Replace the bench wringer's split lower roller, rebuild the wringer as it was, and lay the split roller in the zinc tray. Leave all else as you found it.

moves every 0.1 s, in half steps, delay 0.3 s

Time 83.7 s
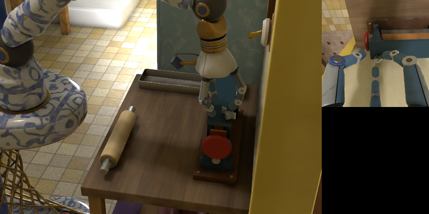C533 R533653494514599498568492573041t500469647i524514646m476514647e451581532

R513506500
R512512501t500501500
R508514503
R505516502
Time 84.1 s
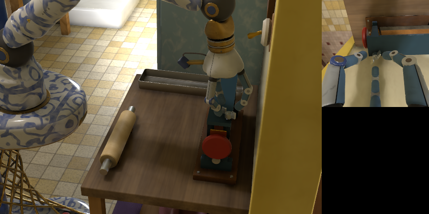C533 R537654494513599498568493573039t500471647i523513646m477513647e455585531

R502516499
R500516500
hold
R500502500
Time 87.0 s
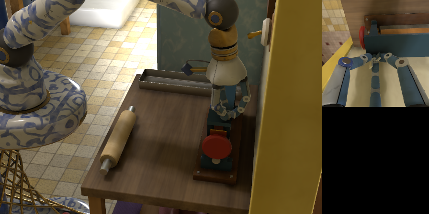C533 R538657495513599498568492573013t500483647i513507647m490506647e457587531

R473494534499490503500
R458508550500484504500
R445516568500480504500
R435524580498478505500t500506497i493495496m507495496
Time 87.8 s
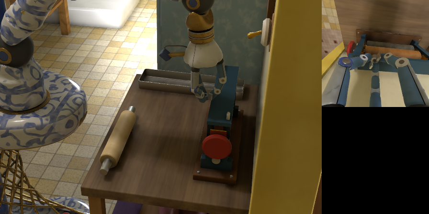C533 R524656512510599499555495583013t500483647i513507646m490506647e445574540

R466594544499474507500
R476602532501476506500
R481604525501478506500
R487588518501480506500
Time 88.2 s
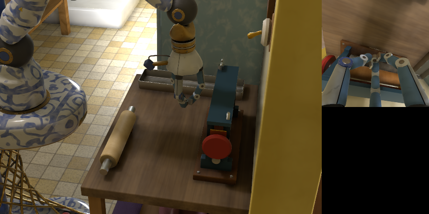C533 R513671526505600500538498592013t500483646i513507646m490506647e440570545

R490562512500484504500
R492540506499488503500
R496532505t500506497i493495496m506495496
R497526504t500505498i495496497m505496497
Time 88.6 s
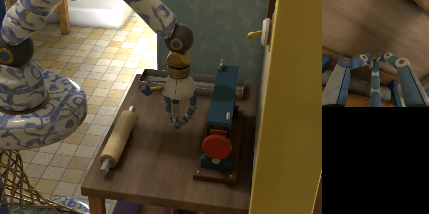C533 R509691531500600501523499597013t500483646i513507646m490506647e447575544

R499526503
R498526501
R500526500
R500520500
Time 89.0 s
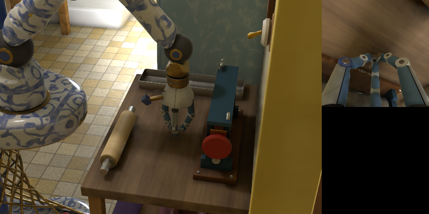C533 R508698532499600501519500598013t500483647i513507646m490506647e450578543

R500510500
hold
hold
Rt500504498i496497498m504498498
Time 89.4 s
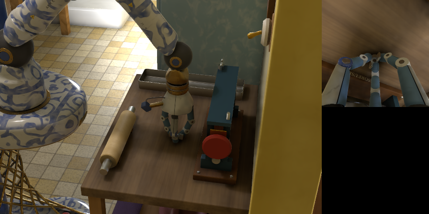C533 R508703532499600501520500598013t500483647i513507646m490506647e453581543

Rt500501499i499499499m501499499
Rt500499500i501500500m499500500
Rt500499500i501501500m499501500
Rt500498500i502501500m498501500
Rt500498500i502501500m497501500
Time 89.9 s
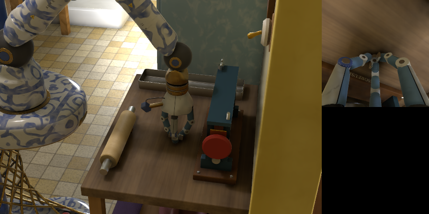C533 R508703532499600501520500598014t500482647i513507646m489506647e453581543

Rt500495500i505503500m493504500
Rt500494500i506504500m490506500
Rt500496500m492505500
Rt500499500
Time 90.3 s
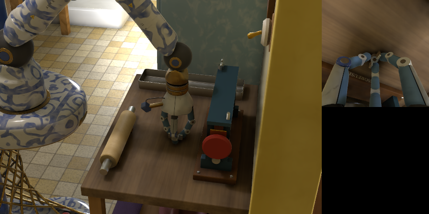C533 R508703532499600501520500598019t500479647i515508647m487507647e453581543

R500494500i502501500
R500470500
R501442502
R506420508
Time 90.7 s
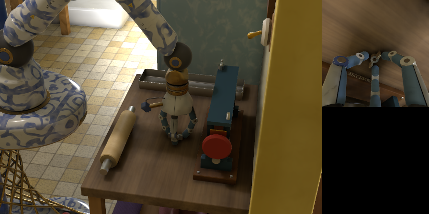C533 R508703532499600501520500598033t500475647i521512647m478512647e453581543

R513414516499502498500t500498500i502501500m498501500
R513426520500512496500t500492500i507504500m493504500
R514440524502520495500t500487500i511507500m489507500
R519442528501522493500t500483500i515509500m486509500
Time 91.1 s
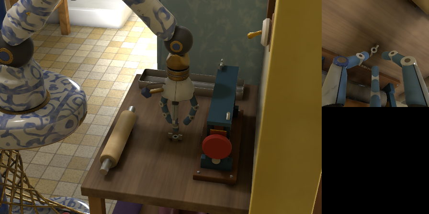C533 R509690533500600500520500598034t500475647i522512647m478512647e448576544

R523436533501522493500t500482500i516509500m484509500
R524432537501522493500t500482500i516509500m484509500
R524432537501522493500t500482500i516509500m484509500
R524436537503524492500t500486500i513508500m487508500
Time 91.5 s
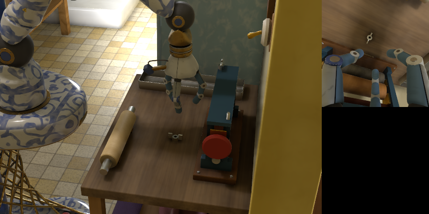C533 R513676539505600500533498594063t500459647i534520647m466520647e441571548

R524438537503524492500
R526444538501522493500m496503499
R529450544501520493500
R535464552501520493500e510506529
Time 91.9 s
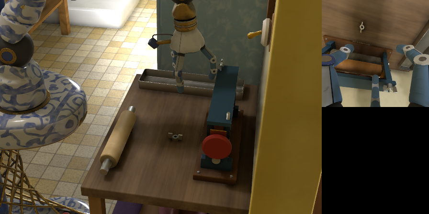C533 R518662547510599500549495587104t500439647i552530647m448530647e437568552

R538480557502518495500
R531500547500514496500
R519514528500508496500
R509512513501504497500
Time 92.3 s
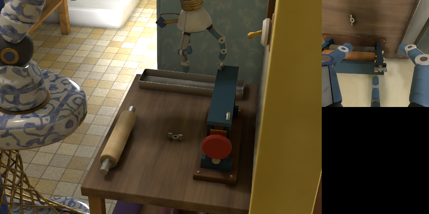C533 R525653557515599498561492579109t500437647i554531647m446532647e436568556

hold
R500500500
hold
R500502500
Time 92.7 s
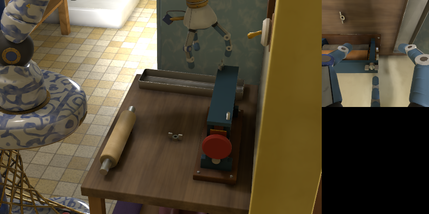C533 R529654562517599497566491575109t500437647i554531647m446532646e440570560

R500518500
R499532498
R501534497
R500528500
R496518506
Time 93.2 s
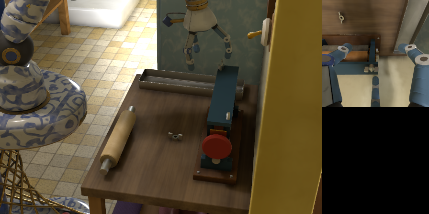C533 R529657562517599497565491575109t500437647i554531647m446532646e440570560

R495506512
R489500514
R482500514
R478500509
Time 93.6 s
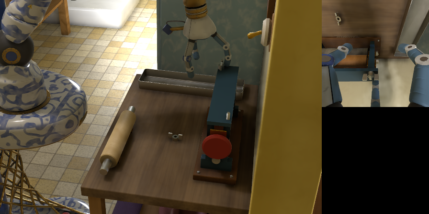C533 R529662563517599497565491575109t500437647i554531647m446532646e442571560

R471498506m505498501
R469498496
R471498483m507496501
R478498471
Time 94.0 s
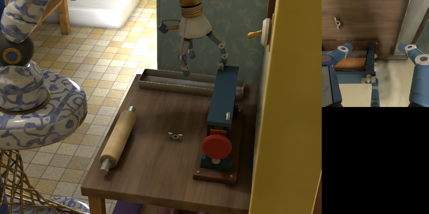C533 R525662565517599497566491575113t500437647i554531647m441534646e439570561

R489498465m505495501
R504500464m503495501
R518500469
R528500477m498496500
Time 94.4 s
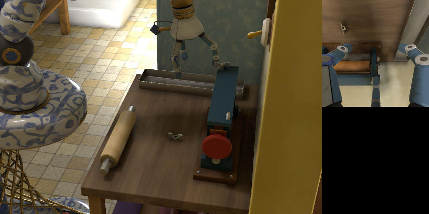C533 R520662562517598497565491575109t500437647i554531647m447534646e435567559

R535500489m496497500
R536500504m494499500
R531500518m493502500
R522500529m494504499
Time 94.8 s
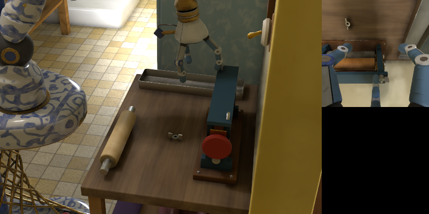C533 R524662556517599497565491575105t500437647i554531647m452528647e437568557

R511500535m495505499
R496500536m496505499
R483500533m498505499
R472498523
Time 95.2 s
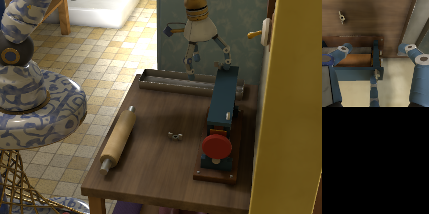C533 R529662560517599497566491575108t500437647i554531647m445526647e442571559

R464500514m503503500
R463498498m506502501
R467498483m509501501
R477500472m509499501
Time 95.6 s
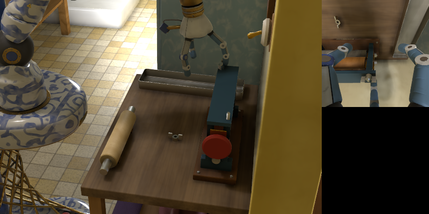C533 R526662565517599497566491575114t500437647i554531647m437531645e440570561

R489500465m508496501
R504500464m506495501
R514500466m504495501
R526500476
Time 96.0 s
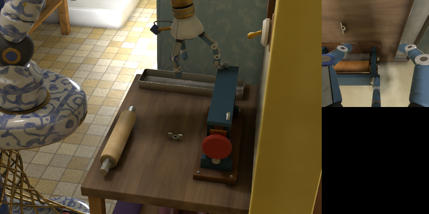C533 R520662562517598497565491575112t500437647i554531647m445537646e435567559

R536500486
R538500503m494499501
R535502516m490500500
R526500529m490503500
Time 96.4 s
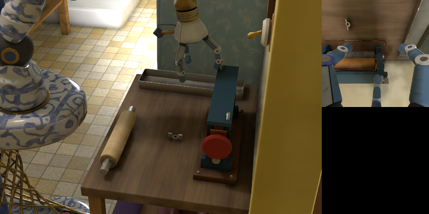C533 R523661556517599497565491575104t500437647i554531647m455531647e436568557

R513500538m492506499
R497500538m494506499
R486500534m497505499
R473498527m500504499
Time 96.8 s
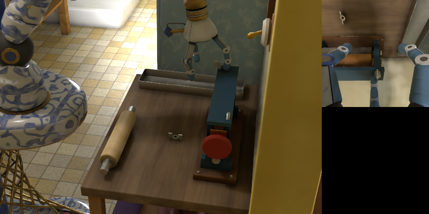C533 R529662559517599497566491575108t500437647i554531647m445526647e442571558

R465498515m504503500
R464498500m507502501
R469500487m509500501
R477500473m510497501
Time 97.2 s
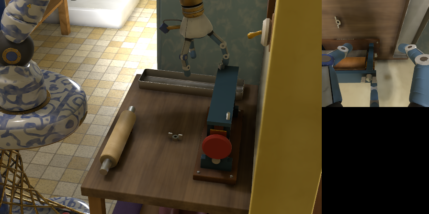C533 R526662565517599497566491575115t500437647i554531647m437532645e440570560

R487498466m509495501
R502498465m507494501
R512500467m504495501
R511502478
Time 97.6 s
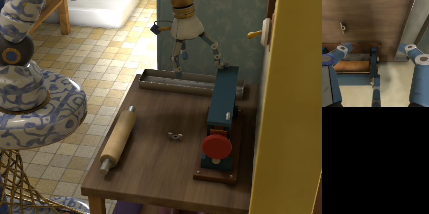C533 R520662562517599497565491575112t500437647i554531647m445537646e435567559

Rm498497501
R504500498m496498501
Rm494498500
Rm493498500
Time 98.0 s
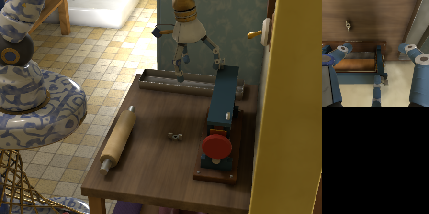C533 R521662556517599497565491575106t500437647i554531647m453533647e435568557

Rm492498499
R513500498m491499499
R527500495m492500499
R535500502m492501499
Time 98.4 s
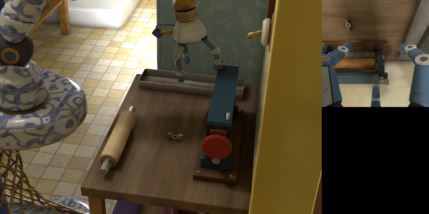C533 R522662556517599497565491575106t500437647i554531647m450530647e436568557

R533500512
R524500526m495504499
R515500533m497503499
R499500534
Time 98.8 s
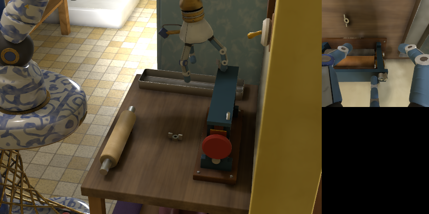C533 R527662556517599497566491575109t500437647i554531647m444527647e439570557

R486498534m500503499
R473498527m503505500
R467500515m505505500
R464498500m507502501
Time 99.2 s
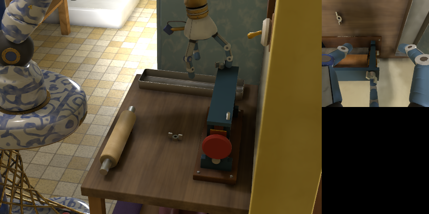C533 R529662563517599497566491575112t500437647i554531647m439528646e442572559

R467498488m509501501
R474498475m509498502
R485500467m508496502
R500500464m507495501
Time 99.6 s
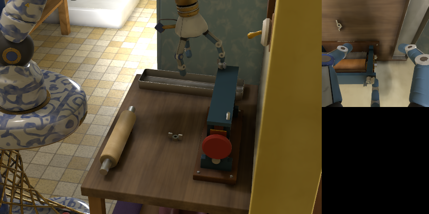C533 R523661565517598497565491575114t500437647i554531647m440536645e437569560

R513500464
R524500472m502496500e521510503
R534500483
R538500499m495498501
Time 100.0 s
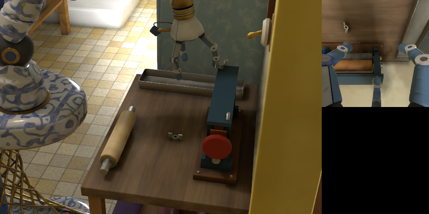C533 R520661559517599497565491576108t500437647i554531647m450536646e434567558

R537502510m490500500
R527502527m489502500
R516500537m490504499
R501500538m493505499
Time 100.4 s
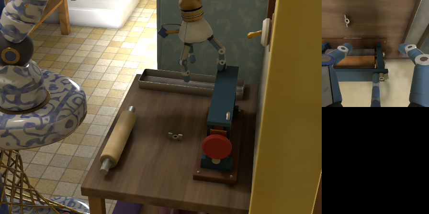C533 R527661556517599497566491575103t500437647i554531647m454527647e439570558

R490500537m496505499
R477498530
R468498516m503503500
R465498502m506502501
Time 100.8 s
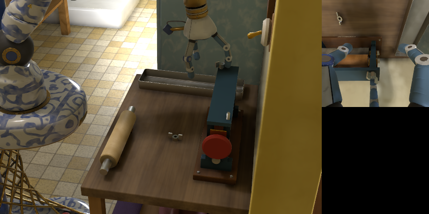C533 R529662562517599497566491575112t500437647i554531647m440528646e442571560

R468498489m507502501
R477500476m505500501
R485500467
R501500466
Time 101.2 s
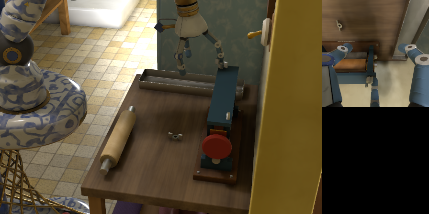C533 R522661565517598497565491575112t500437647i554531647m441532646e437569561

R512500467m501499500
R524500477
R529498487
R518498495
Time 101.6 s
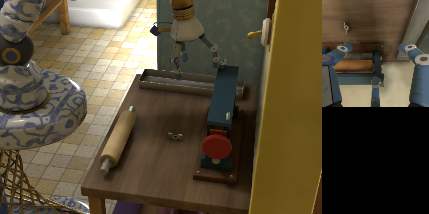C533 R520661559517599497565491575110t500437647i554531647m445532647e434567559

R498498496
R487496497
R487496502
R490500503
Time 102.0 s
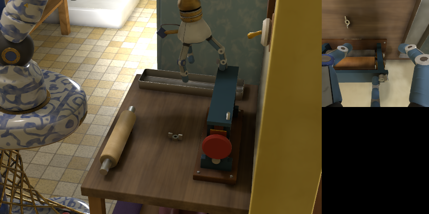C533 R525661556516599497565491575109t500437647i554531647m446532647e438569558

hold
hold
hold
R504478500
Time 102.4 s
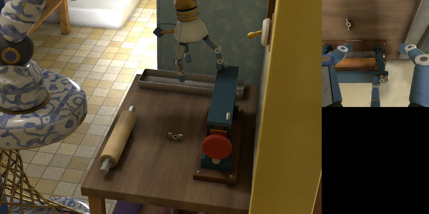C533 R522661556517599497565491575109t500437647i554531647m446532647e436568558

R510460502t500502500i498499500m502499500
R512464501501502502500t500508500i494496500m507496500
R514480502t500511500i490494500m510494500
R516486501500502504500t500510500i490494500m510494500
R516486501500502504500i490494500m510494500
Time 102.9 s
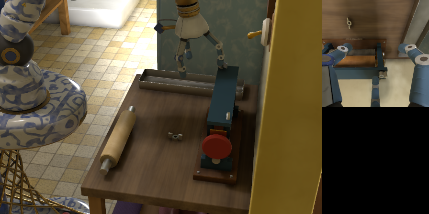C533 R523657556517599497565491575109t500437647i554531647m446531647e436568558

R516488501501504502500t500504500i490494500m510494500
R516488501t500504500i490494500m510494500
R516488501501502502500t500506500i489494500m510494500
R516488501502502504500t500510500i489494500m511494500
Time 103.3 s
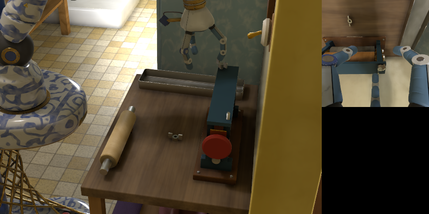C533 R526653556514599497567493574084t500449647i543525647m457525647e439569558

R516488501502502504500t500512500i490494500m510494500
R518490500501502502500t500513500i495497500m505497500
R521492501499502503500t500510500i499499500m501499500
R521494501500504504500t500504498i494496498m506496498
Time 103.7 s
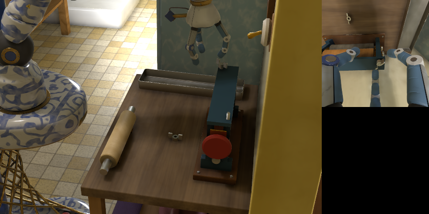C533 R530650557513599498568493573061t500456647i531518647m469518647e442571558

R519498502t500503500i499499500m502499500
R519504502501502502500t500503499i497499499m502499499
R519508502501502502500t500506499i495497498m504498498
R519512502501502502500t500501500i501501500m499500500
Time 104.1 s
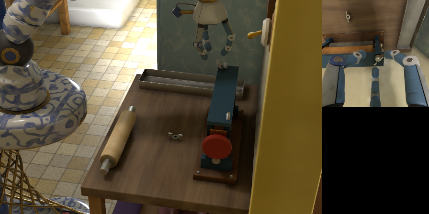C533 R534649557510599498570495571043t500469647i525514647m475514647e447575558

R514512502501502502500t500500501m498501501
R512514501502502504500t500499501
R512516501501502502500
R509518500
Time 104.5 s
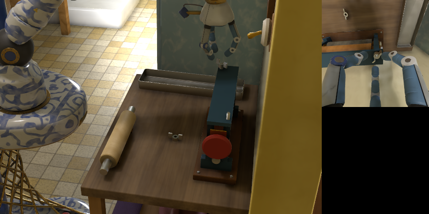C533 R538650557508600498571496570034t500473646i521512645m478512645e452578558

R505518502
R504520500
R503520501
R500518500
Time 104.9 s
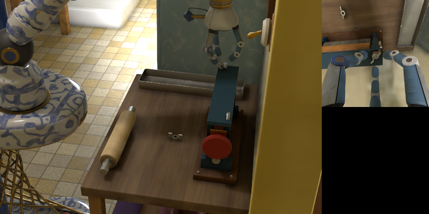C533 R540654557507600499572496569040t500472647i524514646m476514646e455581558

R500510500
hold
hold
Rt500503500i498499500m502499500
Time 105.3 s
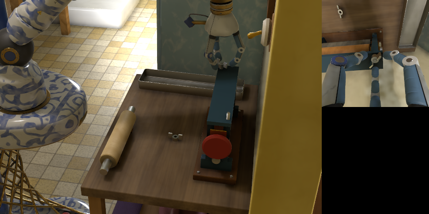C533 R541658557507600499572496569040t500472647i524514646m476514646e456582559

Rt500505500i496498500m504498500
Rt500505500m504498500
Rt500505500i496498500m504498500
Rt500505500i496498500m504498500
Rt500505500i496498500m504498500
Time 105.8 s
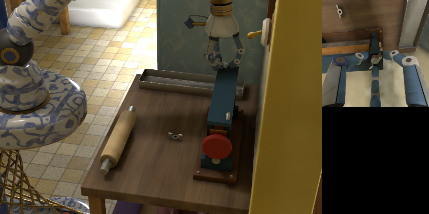C533 R541658557507600499572496569036t500474647i522513646m477513646e456582559

Rt500505500i496498500m504498500
Rt500505500i496497500m504498500
Rt500505500i496497500m504498500
Rt500500499i496497500m504498500
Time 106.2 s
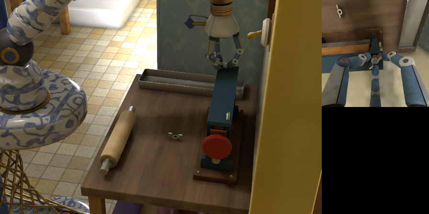C533 R541658557507600499572496569025t500481647i518511646m482510647e456582559

Rt500499499i496497500m504497500
Ri495497500m500499500
Rt500502499i499499499m501499499
Rt500506498i496497497m505497497
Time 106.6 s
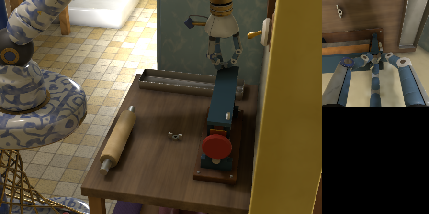C533 R541658557507600499572496569017t500484647i514509647m486509647e456582559

Rt500507498i495496496m506496497
Rt500505498m504497498
Rt500505498m504497498
hold
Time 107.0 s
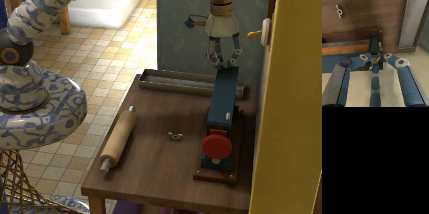C533 R541658557507600499572496569015t500483647i513508647m487507646e456582559

hold
R498484501
R498470501
R495464503
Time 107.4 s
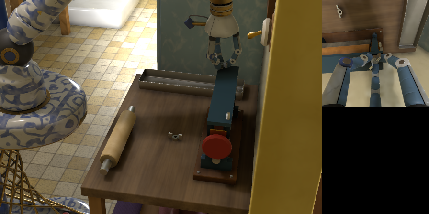C533 R541658557507600499572496569014t500483647i512508646m488507646e456582559

R488468506501498502500
R470482520501490502500
R453498531499482503500
R445526537499478503500
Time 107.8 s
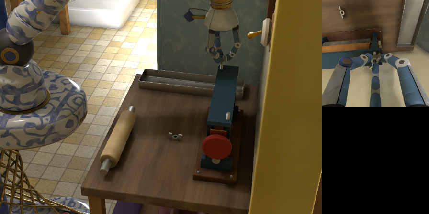C533 R540653558507600499572496569014t500483647i512508646m488507646e455581558

R445558537499474503500i495495498m504496498
R455580530500468504500t500506497i495495497
R464588525500464504500t500507497i494494496m505496497
R472596519500466504500i493494496m506495497
